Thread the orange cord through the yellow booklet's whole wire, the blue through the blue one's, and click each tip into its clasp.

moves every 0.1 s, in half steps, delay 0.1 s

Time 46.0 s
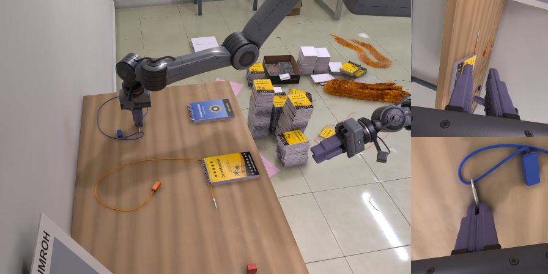C542 R440709503500600500401500486003e523652524 L567682436410534472467406490021e704650469

R528470534500498500500
R543476558500492500500
R554490573500488498500
R559496581500486498500
R559500581500484500500
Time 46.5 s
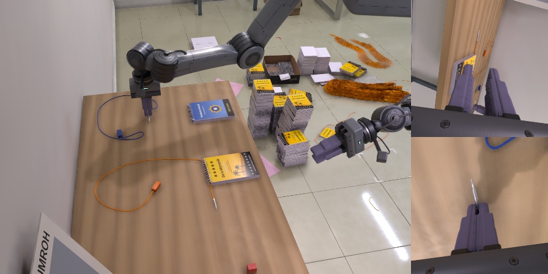C542 R452704519500600500402500478003e533661541 L567682436410534472467406490021e704650469

R561502581500484500500
R561500581502484498500
R559500581502484498500
R559500581500484500500
R561500581500484500500
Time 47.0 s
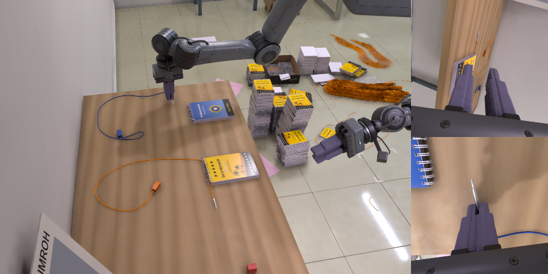C542 R468704541499600500407499463003e551667557 L567682436410534472467406490021e704650469

R561502581500484498500
R559502581500484498500
R559500579502484500500
R555500575502486500500
R546502563
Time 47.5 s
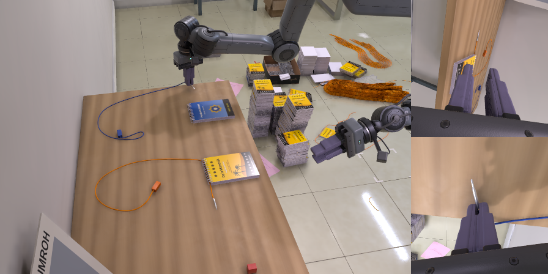C542 R485704563499600500414500449003e569668563 L567682436410534472467406490021e704650469

R512502525500510500500
R477502485500526500500
R458502462500532500500
R457502454500534500500
R467504444500528500500
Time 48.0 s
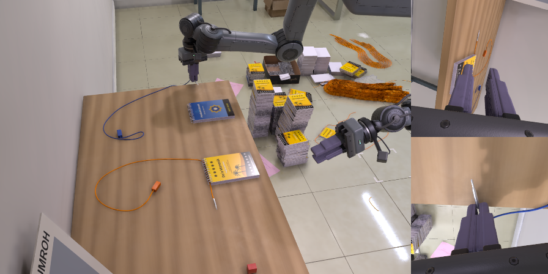C542 R481704562500600500406500466003e564668563 L567682436410534472467406490021e704650469

R478504435500522500500
R490504432500514500500
R498502436500508500500
R501502448
R500500460498504500500
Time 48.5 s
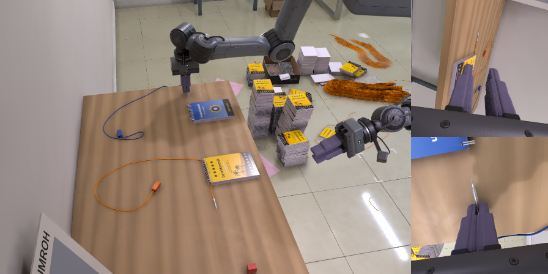C542 R477706544500600501402500481003e559667562 L567682436410534472467406490021e704650469

R501500478
hold
hold
hold
hold
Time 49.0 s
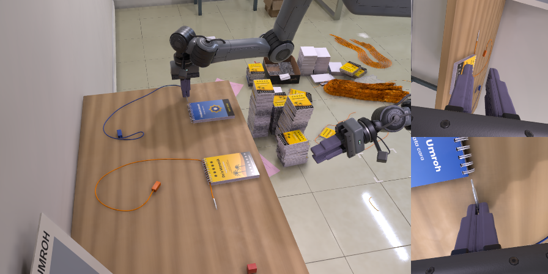C542 R478706541500600500402500482003e559667561 L567682436410534472467406490021e704650469

hold
R500500498
hold
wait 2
R500510500
R500518500
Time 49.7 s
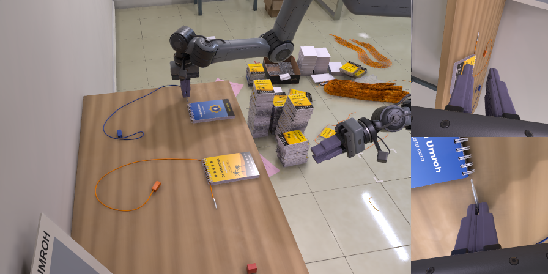C542 R477707541500600500402500482003e559668560 L567682436410534472467406490021e704650469

R502514496
R502506492
R503502484
R505502478
R504502474
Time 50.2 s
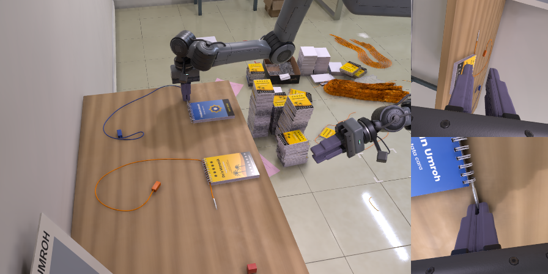C542 R478708537500600500402500482003e559668559 L567682436410534472467406490021e704650469

R504502474
R505502480
R505502484500500500517
hold
hold
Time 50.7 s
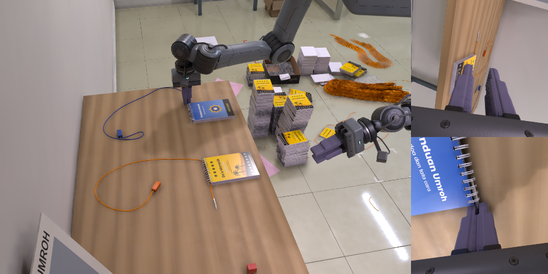C542 R479708533500600501402500483003e559668559 L567682436410534472467406490021e704650469

hold
hold
hold
hold
R498496506
R499490512
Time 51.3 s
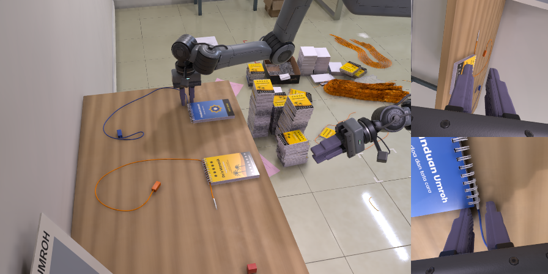C542 R479709533500600500402500482020e559668559 L567682436410534472467406490021e704650469

R495492524
R494498532
R497500522
R498500508
hold
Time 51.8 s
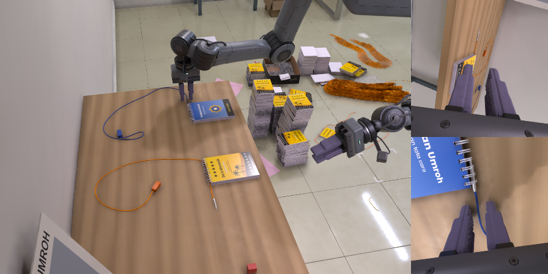C542 R478707538500600500402500483020e559668560 L567682436410534472467406490021e704650469

hold
R502506500500500500497
R502514500500500500480
R502510500
hold
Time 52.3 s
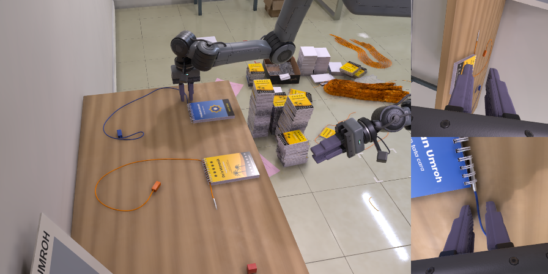C542 R478709538500600500402500483011e560668559 L567682436410534472467406490021e704650469

hold
R500502498
R499500490
R501498480
R502498472
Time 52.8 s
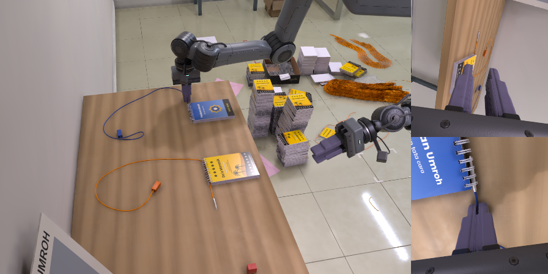C542 R478709536500600500402500482001e559668559 L567682436410534472467406490021e704650469

R504498472500500500516
R503500482
hold
hold
hold
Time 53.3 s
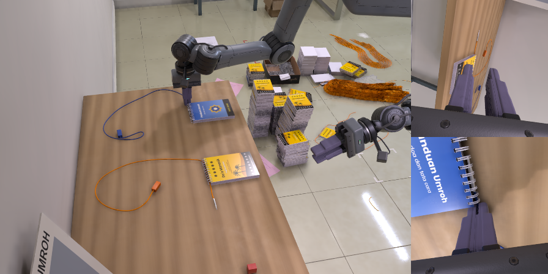C542 R479709533500600500402500482017e559668558 L567682436410534472467406490021e704650469

hold
R500498500
R500494504
R501492510
R499494518
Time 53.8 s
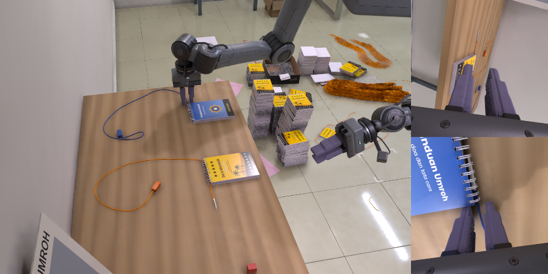C542 R479707534500600500402500482017e559668559 L567682436410534472467406490021e704650469

R497498522
R499500516
hold
hold
hold
R498506500
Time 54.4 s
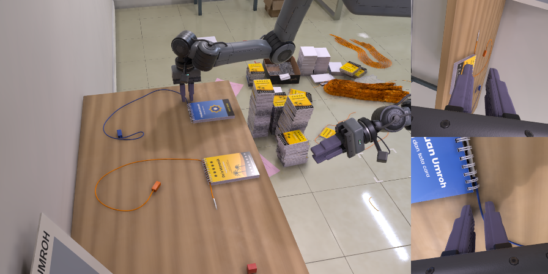C542 R479707537500600500402500482017e559668560 L567682436410534472467406490021e704650469

R498512498500500500482
R500510498
R500504500
hold
hold
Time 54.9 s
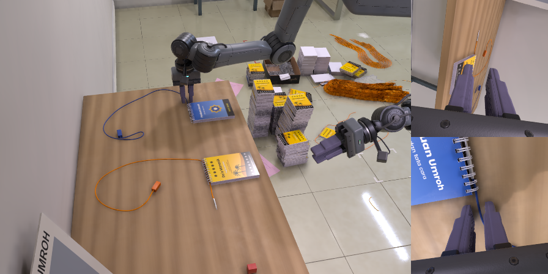C542 R479709536500600500402500482003e560668558 L567682436410534472467406490021e704650469

hold
R500502498
R500500494
R501498486
R503498480e492498504
R503498480500500500517
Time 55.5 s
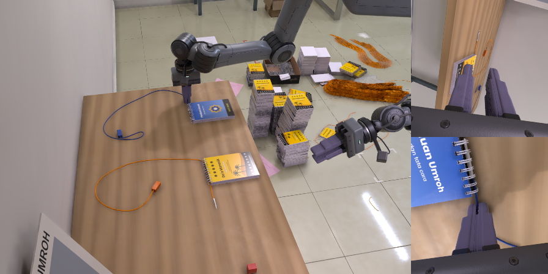C542 R479709534500600500402500482001e559668559 L567682436410534472467406490021e704650469

R501500490
hold
R500500500
hold
hold
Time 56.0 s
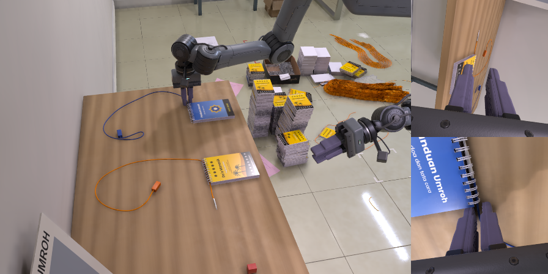C542 R479709532500600500402500482018e558668559 L567682436410534472467406490021e704650469

hold
R500496504
R498492508
R497492518
R497496524
R499500516
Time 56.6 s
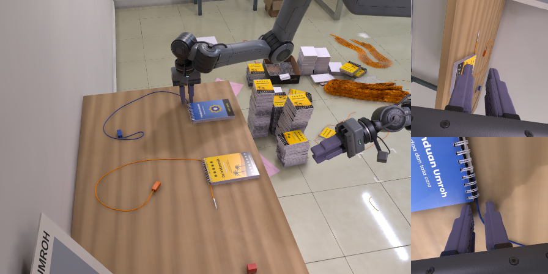C542 R479707535500600500402500483018e558668560 L567682436410534472467406490021e704650469

hold
hold
R500508500
R500514500500500500482
R500510500
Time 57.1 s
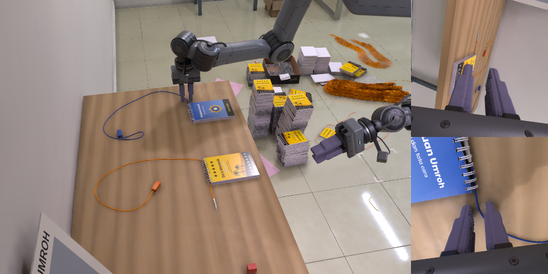C542 R478708537500600500402500482018e559668559 L567682436410534472467406490021e704650469

hold
hold
hold
hold
hold
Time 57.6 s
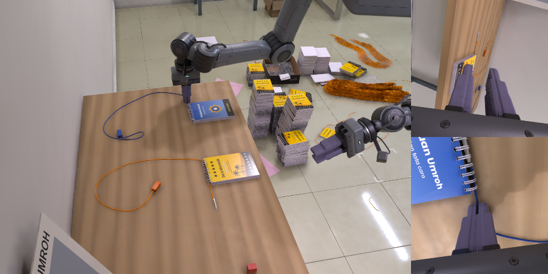C542 R478709537500600500402500482001e559668559 L567682436410534472467406490021e704650469

R502500492
R501498486
R503498480
R503498480500500500516
hold
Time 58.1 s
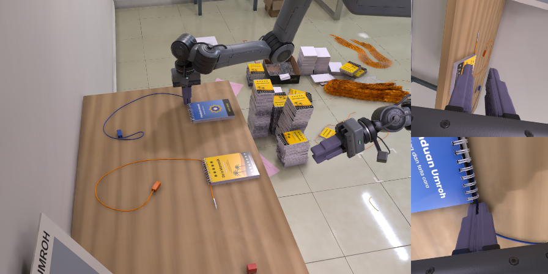C542 R479709533500600500402500482001e558668559 L567682436410534472467406490021e704650469

R500500496
R500500500
hold
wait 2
R500496504
R498492508
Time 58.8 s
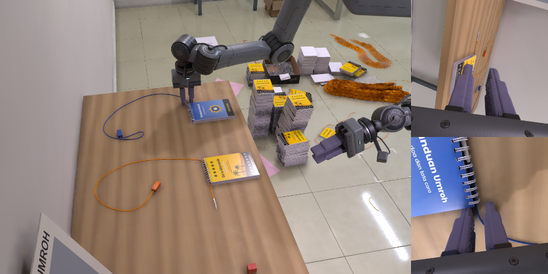C542 R479708533500600500402500482017e558668559 L567682436410534472467406490021e704650469

R497492518
R497496522
R499500516
hold
hold
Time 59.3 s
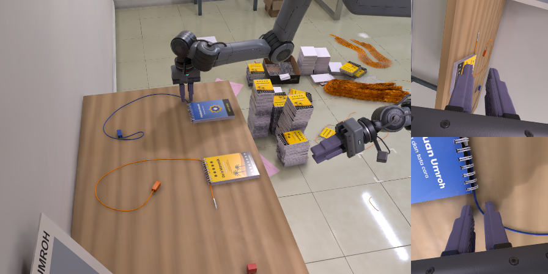C542 R478707537500600500402500482017e558668560 L567682436410534472467406490021e704650469

hold
R498500498500492500500
R498502498500484500500
R498502498500482500500
R498502498500482500500
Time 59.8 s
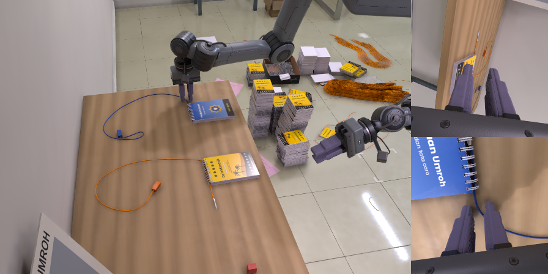C542 R478708536500600500404500473017e559668559 L567682436410534472467406490021e704650469

R498506500500488500500
R500510500
R502508500
hold
R500502500500500500482
hold
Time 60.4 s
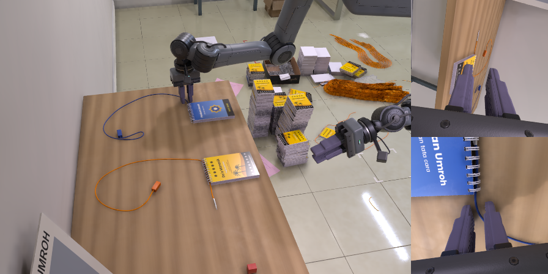C542 R478709536500600500405500468017e559668558 L567682436410534472467406490021e704650469

hold
hold
hold
hold
R502502500500502500500
R504500494500516500500
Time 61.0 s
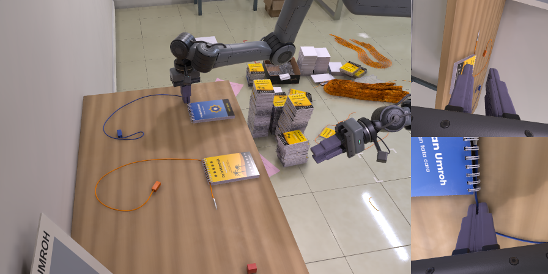C542 R478709536500600500405500470001e559668558 L567682436410534472467406490021e704650469

R505498488500528500500
R503498484500522500500
R503498482500508500517
R501500488
R502500496
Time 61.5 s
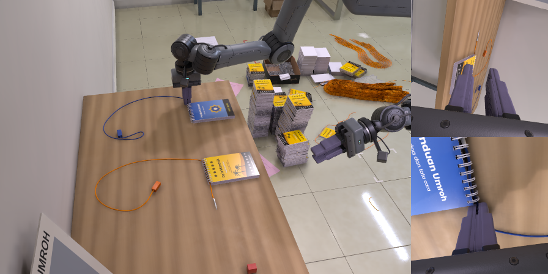C542 R479709532500600500402500482001e558668559 L567682436410534472467406490021e704650469

hold
hold
hold
hold
R498496504500492500500
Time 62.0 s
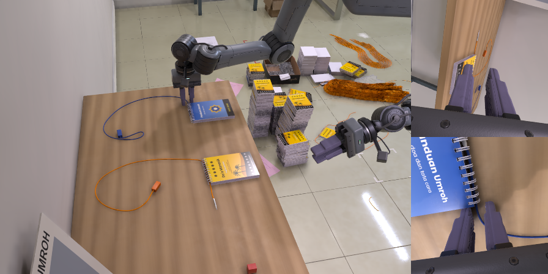C542 R479708533500600500402500481018e558668559 L567682436410534472467406490021e704650469

R496492508500484500500
R495492516500482500500
R495498522500482500500
R497500516
R498500506500496500500
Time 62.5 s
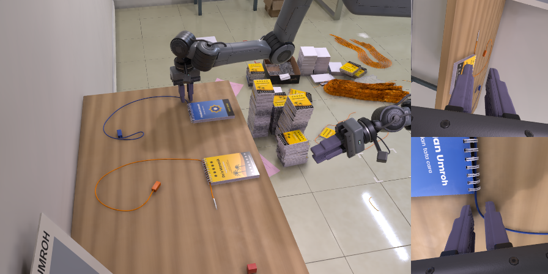C542 R478707536500600500405500469018e559668559 L567682436410534472467406490021e704650469

hold
hold
R500500500500494500500
R500502500500486500500
R500502498500482500500
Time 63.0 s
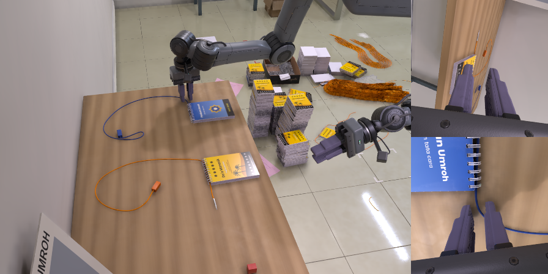C542 R478708537500600500408500461018e559668558 L567682436410534472467406490021e704650469

R500502498500482500500
R500506500500488500500
R500510500
R500508500
hold
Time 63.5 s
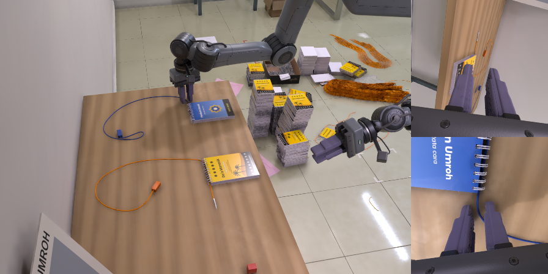C542 R478709536500600500411500455018e560669557 L567682436410534472467406490021e704650469

R500502500500500500482
hold
hold
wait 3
R500502500500502500500
R502500500500516500500
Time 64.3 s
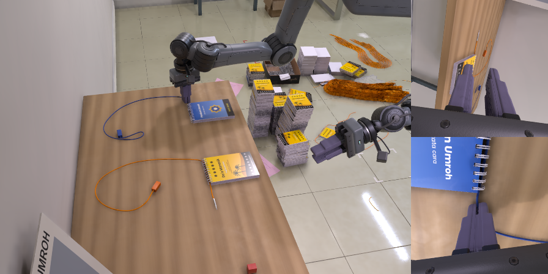C542 R478709536500600500411500455001e560669556 L567682436410534472467406490021e704650469

R502498500500532500500
R504498496500538500500
R503498488500534500500
R503498482500522500500
R505500480500508500516
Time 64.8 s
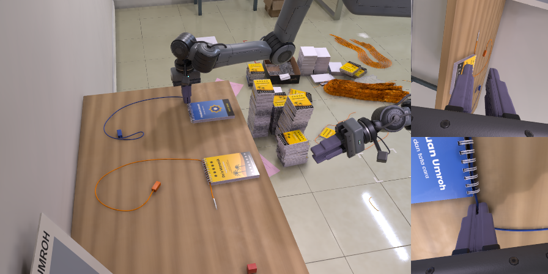C542 R478708535500600500402500481001e559668559 L567682436410534472467406490021e704650469

R503500488
R502500496
hold
hold
hold
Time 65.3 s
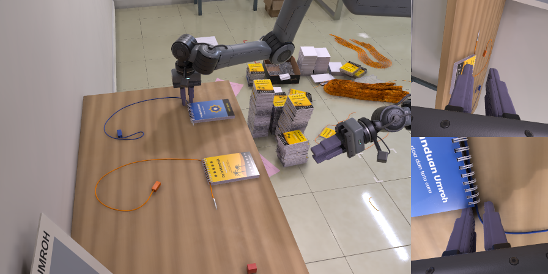C542 R479708532500600500402500482017e558668559 L567682436410534472467406490021e704650469

hold
R498492502
R496482500500500500512
R485476487
R472476468500498500500
R451484451500496500500
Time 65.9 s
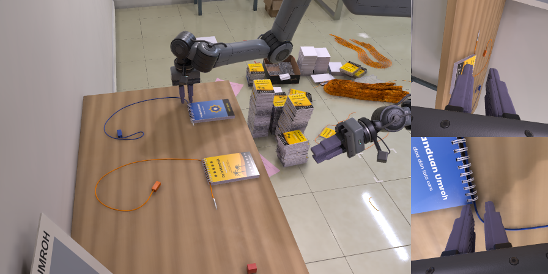C542 R476704529500600500402500482029e554667559 L567682436410534472467406490021e704650469

R434492442500496500500
R424496436500496500500
R422498437500496500500
R424498436500496500500
R424498436500496502500
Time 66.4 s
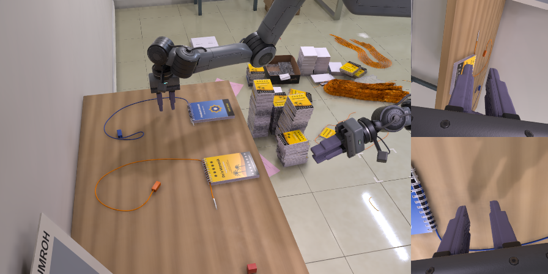C542 R458703514501600501402501478029e535662541 L567682436410534472467406490021e704650469

R424496434498494502500
R424496434
R426498438500496502500
R431498444500496502500
R441498449500496500500
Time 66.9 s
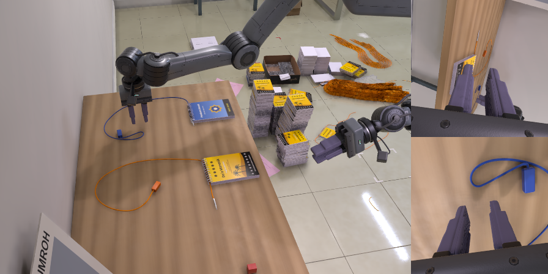C542 R437702497500600500403500475029e519648521 L567682436410534472467406490021e704650469

R449498457
R460500466498498502500
R470500474
R485500485500498502500
hold
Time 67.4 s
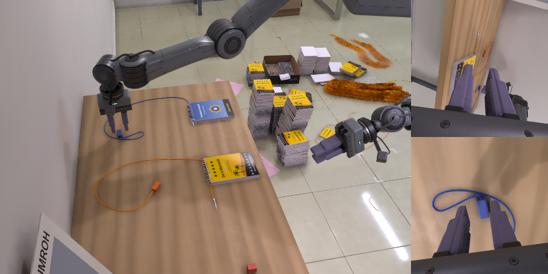C542 R426702487500600500404500472029e510634512 L567682436410534472467406490021e704650469

hold
hold
R499514512500504500500
R497526522500508500500
R497528518
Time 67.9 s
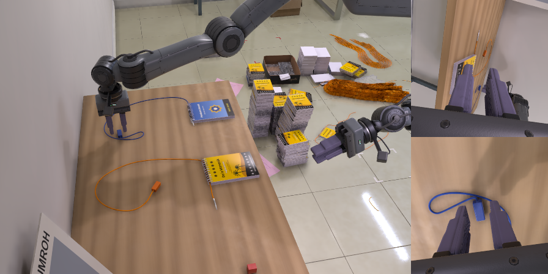C542 R426704489500600500403500474029e509634513 L567682436410534472467406490021e704650469

R498526508
R500514500
hold
R500500500
R500500502500500500470
